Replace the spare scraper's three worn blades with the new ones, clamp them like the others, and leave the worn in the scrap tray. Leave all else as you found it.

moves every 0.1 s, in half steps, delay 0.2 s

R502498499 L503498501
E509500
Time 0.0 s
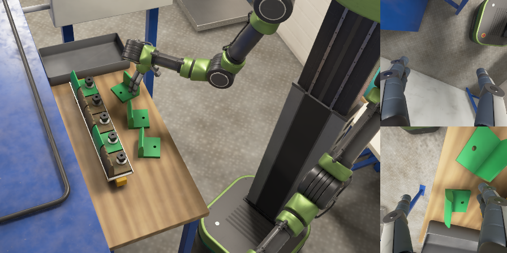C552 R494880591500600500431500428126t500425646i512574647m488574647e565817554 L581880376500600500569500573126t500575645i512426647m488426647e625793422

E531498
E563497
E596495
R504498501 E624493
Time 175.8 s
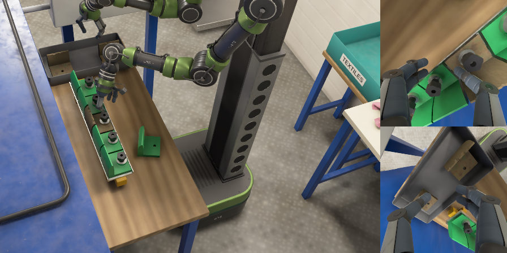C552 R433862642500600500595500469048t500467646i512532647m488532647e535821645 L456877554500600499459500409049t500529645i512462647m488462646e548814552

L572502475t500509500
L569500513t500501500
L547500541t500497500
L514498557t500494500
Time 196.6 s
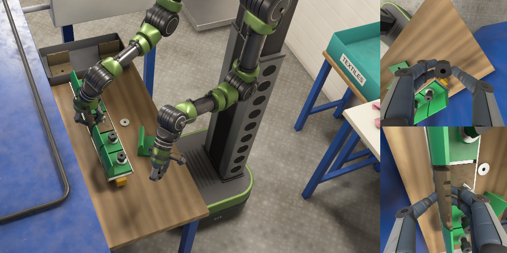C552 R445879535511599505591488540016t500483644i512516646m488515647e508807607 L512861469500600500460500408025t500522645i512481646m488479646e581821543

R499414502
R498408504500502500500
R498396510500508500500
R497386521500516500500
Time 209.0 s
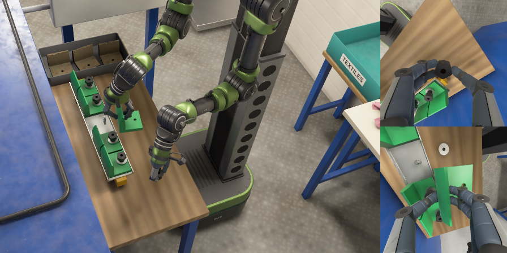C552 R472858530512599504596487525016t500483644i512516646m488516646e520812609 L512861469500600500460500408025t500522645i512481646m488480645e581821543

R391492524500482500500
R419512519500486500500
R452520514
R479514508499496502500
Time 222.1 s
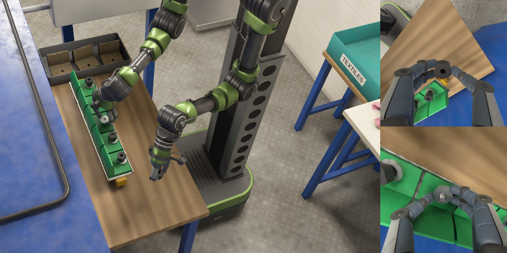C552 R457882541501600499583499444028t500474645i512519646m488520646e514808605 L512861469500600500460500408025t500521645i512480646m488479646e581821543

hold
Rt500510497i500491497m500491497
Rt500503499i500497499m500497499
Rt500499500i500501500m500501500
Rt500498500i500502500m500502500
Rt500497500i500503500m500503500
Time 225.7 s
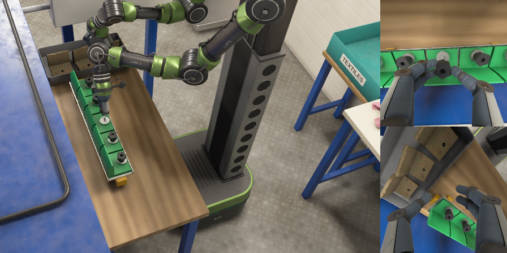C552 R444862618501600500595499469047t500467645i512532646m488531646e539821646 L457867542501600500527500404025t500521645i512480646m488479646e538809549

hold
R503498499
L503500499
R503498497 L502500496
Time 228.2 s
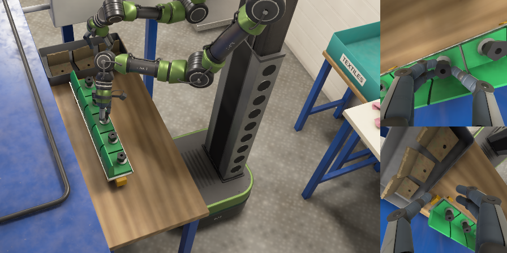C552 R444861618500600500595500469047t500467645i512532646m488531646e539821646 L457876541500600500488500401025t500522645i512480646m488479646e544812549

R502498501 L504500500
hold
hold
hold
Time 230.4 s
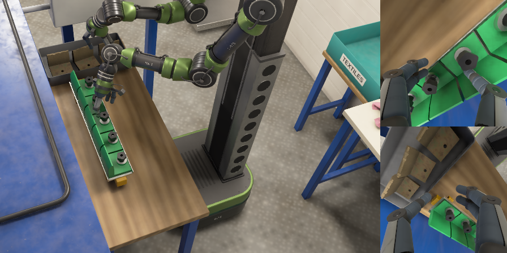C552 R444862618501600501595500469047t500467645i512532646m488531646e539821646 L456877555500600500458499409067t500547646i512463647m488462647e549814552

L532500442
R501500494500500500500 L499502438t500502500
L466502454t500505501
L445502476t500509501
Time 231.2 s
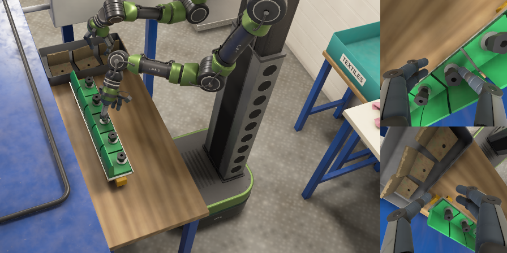C552 R445861617500600500595500469047t500467645i512532646m488531646e539821645 L461877545500600499460499408061t500541645i512463647m488462647e553816549

L534496550t500493500
L559498529t500490500
L568500495t500487500
L566502464t500491500
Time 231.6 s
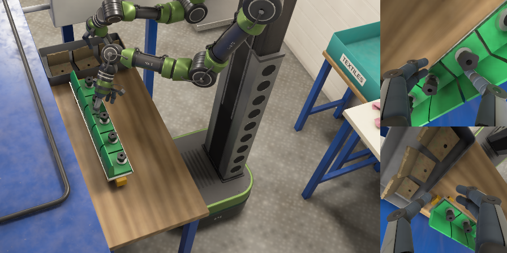C552 R444862618501600500595499469047t500467645i512532646m488531646e539821646 L456877555499600499458499409070t500549645i512463647m488462647e549814552

L535502441t500499500
L502502437t500504500
L467502452t500506500
L443502475t500509501
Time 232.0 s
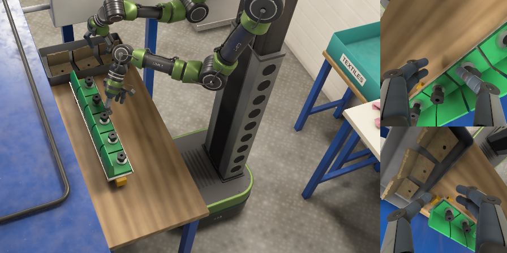C552 R445861619500600500595500469047t500467645i512532646m488531646e539821646 L466877553500600499458499409052t500531645i512463647m488462647e558817550

L438500507t500510501
R498500504 L442498537t500507501
L472500558
L505498563t500496500
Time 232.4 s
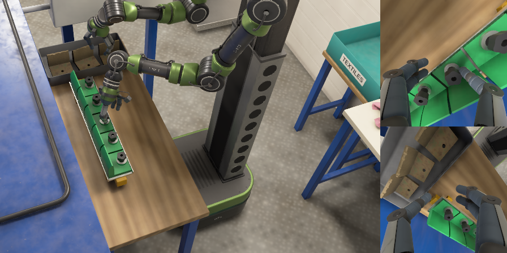C552 R445861617500600500595500469047t500467645i512532646m488531646e539821645 L461877545500600499460499408062t500542645i512463647m488462647e552815549

L537496549t500494500
L559498529t500490500
L569500493t500488500
L565502461t500492499
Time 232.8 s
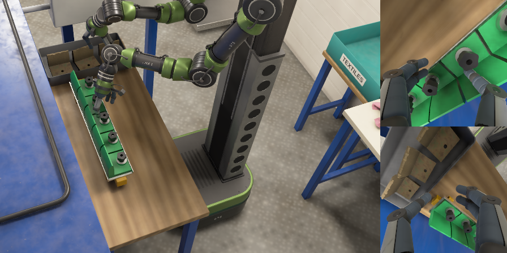C552 R444862618501600500595499469047t500467645i512532646m488531646e539821646 L457877555499600499458499409069t500549646i512463647m488462647e549814552

L534502443
L502502435t500504500
L485502441t500506501
L479500449t500510501
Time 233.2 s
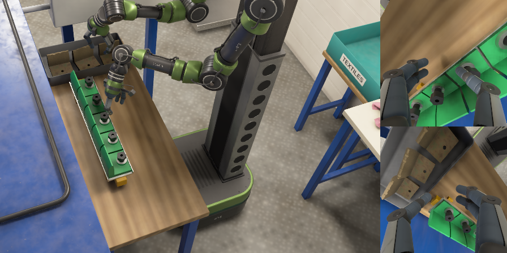C552 R445861619500600500595500469047t500467645i512532646m488531646e539821646 L466877552500600499458499409052t500531645i512463647m488462647e558817550

L460496462t500511501
L447492476500494500500
L456492487500458500500t500501500
L476494494499416502500
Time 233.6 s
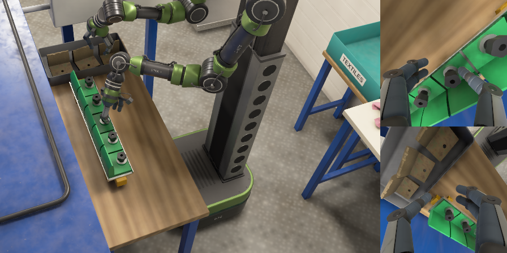C552 R444862618501600500595500469047t500467645i512532646m488531646e539821646 L463878543500600499459500409059t500538645i512463647m488462647e556817548

L493496497499384502500
L501498498499378502500
L501496498498410499500
hold
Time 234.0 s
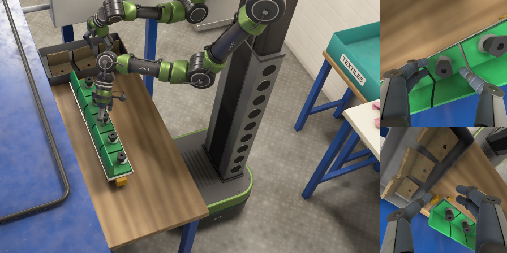C552 R444861618500600500595500469047t500467645i512532646m488531646e539821646 L457877542500600500495500400060t500540645i512463647m488462647e544812549

hold
L504498500500496500500
hold
hold
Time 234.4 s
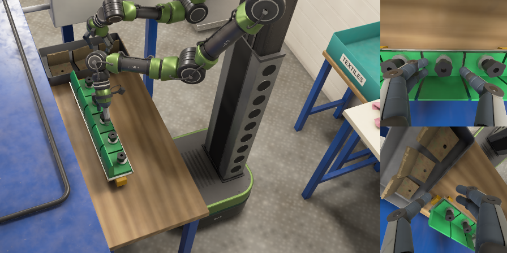C552 R444862618500600500595500469047t500467645i512532646m488531646e539821646 L457877542500600499533499406060t500540645i512463647m488462647e536808549

Lt500495500i500505500m500505500
hold
Lt500495500i500505500m500505500
Lt500495500i500505500m500505500
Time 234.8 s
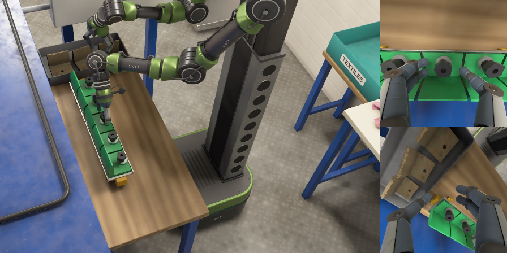C552 R444861618500600500595500469047t500467645i512532646m488531646e539821646 L457877542500600499534499406058t500539645i512463647m488463647e536808549

Lt500495500i500505500m500505500
Lt500495500i500506500m500505500
Lt500495500i500506500m500505500
Lt500495500i500506500m500505500
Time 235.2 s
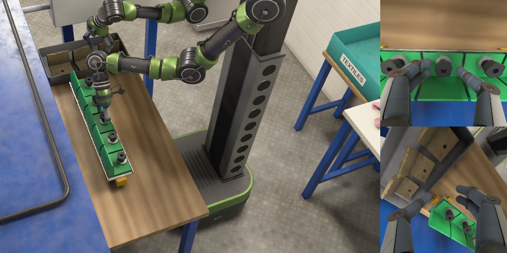C552 R444862618500600500595500469047t500467645i512532646m488531646e539821646 L457877542500600499534499406046t500532645i512470647m488469647e536808549

Lt500495500i500506500m500505500
Lt500495500i500506500m500505500
Lt500495500i500506500m500505500
Lt500501500i500501500m500505500
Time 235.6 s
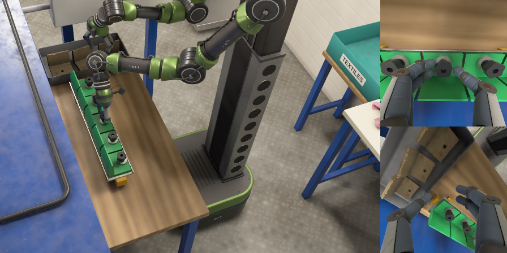C552 R444861618500600500595500469047t500467645i512532646m488531646e539821646 L457877542500600499534499406033t500526645i512477647m488475647e536808549

Lt500496499i500504499m500503499
Lt500486495i500511496m500510496
Lt500481493i500515494m500513495
Li500514495
L502498501500512500500t500481493i500516494m500514495
L502500501500536500500t500479492i500517494m500516495
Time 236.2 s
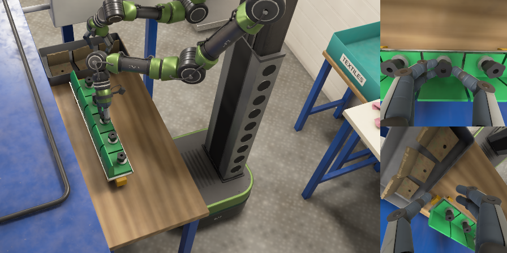C552 R444862618500600500595500469047t500467645i512532646m488531646e539821646 L457877542500600499534499406026t500523645i512480647m488479646e536808549

L502500501500558500500t500477491i500519493m500518494
L502500501500570500500m500517494
L502500501500574500500
L502500501500576500500t500477490
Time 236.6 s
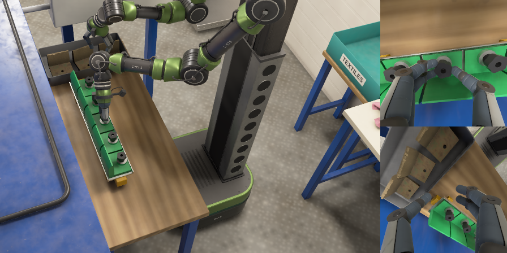C552 R444861618500600500595500469047t500467645i512532646m488531646e539821646 L457877542500600500515500401026t500523645i512480646m488480646e539810549

L504500500500576500500
L504500500500576500500
L504498500500576500500
L504498500500578500500
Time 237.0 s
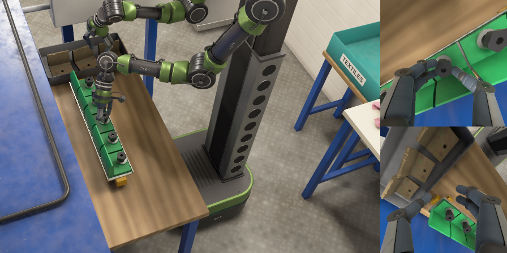C552 R444862618501600500595500469047t500467645i512532646m488531646e539821646 L457877542500600500473500404025t500522644i512480647m488482646e546813549

L504498500499564502500
L504498500499540502500
hold
L505498498500508500500
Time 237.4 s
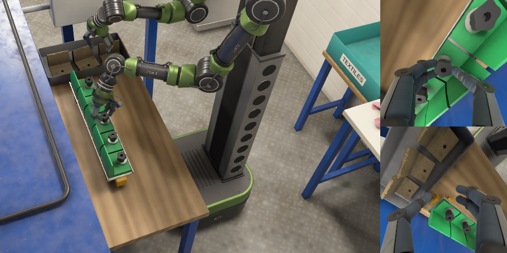C552 R444862618500600500595500469047t500467645i512532646m488531646e539821646 L457877542500600500438500422025t500522644i512480647m488481646e553816547

hold
hold
Li500520492m500514495
Lt500483494i500515495m500511496
L504498500t500494499i500505499m500504499
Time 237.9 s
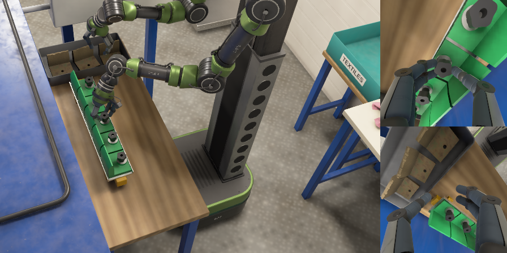C552 R444862618500600500595500469047t500467645i512532646m488531646e539821646 L457877542500600500435499424025t500523644i512480647m488481646e555816547

L506498501t500501500i500499500m500499500
L506498501t500502500i500498500m500498500
L505496502t500502500i500497500m500497500
L505480502t500503500i500495500m500496500
L504460502t500509500i500490500m500489500
L505438502500498500500t500510500
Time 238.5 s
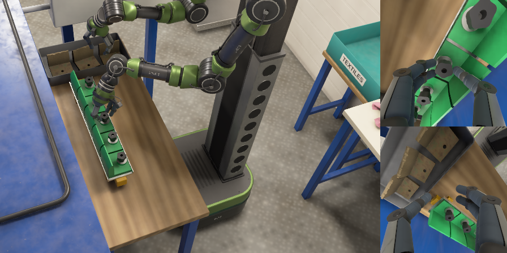C552 R444861618500600500595500469047t500467645i512532646m488531646e539821646 L457877542500600499434500425032t500527645i512477647m488478646e555816547

L514424502500494500500t500505500
L544422504500484500500t500500501
L579428505500474500500t500498500
L609438507500462500500
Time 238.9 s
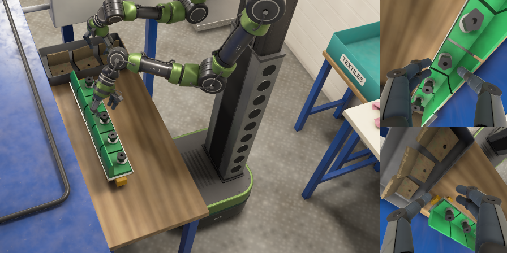C552 R444862618500600500595500469047t500467645i512532646m488531646e539821646 L458867542500600500435500424049t500535645i512468647m488469646e556817547

L624446507500456500500
L630454508500452500500
L627462506500454500500
L609472507501464498500
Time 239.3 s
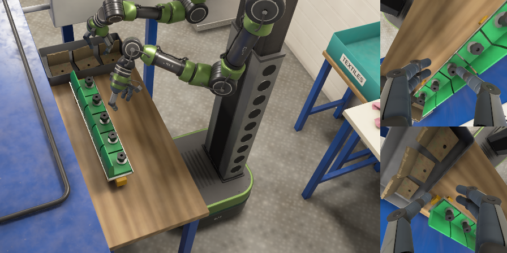C552 R444861618500600500595500469047t500467645i512532646m488531646e539821646 L475856544499600499452499412048t500533645i512468647m488468646e566819547

L585480505501476498500
L551488503499486497500
L526494501
hold
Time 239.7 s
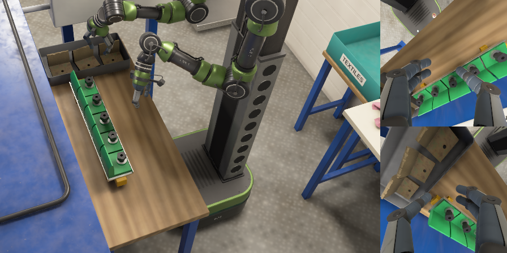C552 R444861618500600500595500469047t500467645i512532646m488531646e539821646 L492852545499600500470500404048t500533645i512468647m488468646e578821545

hold
hold
hold
hold
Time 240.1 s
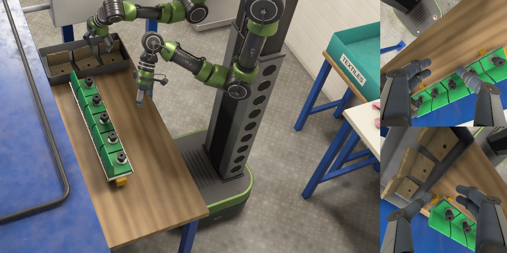C552 R444862618500600500595500469047t500467645i512532646m488531646e539821646 L494851545500600499472499404048t500533645i512468647m488468646e580821545

hold
hold
hold
hold
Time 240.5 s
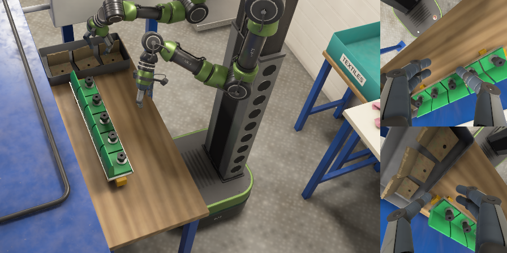C552 R444861618500600500595500469047t500467645i512532646m488531646e539821646 L494851544500600499472499404048t500533645i512468647m488468646e580821545

hold
hold
hold
hold
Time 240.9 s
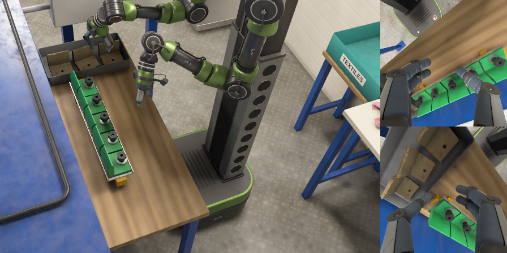C552 R444861618500600500595500469047t500467645i512532646m488531646e539821646 L494851544500600499472499404048t500533645i512468647m488468646e580821545

done
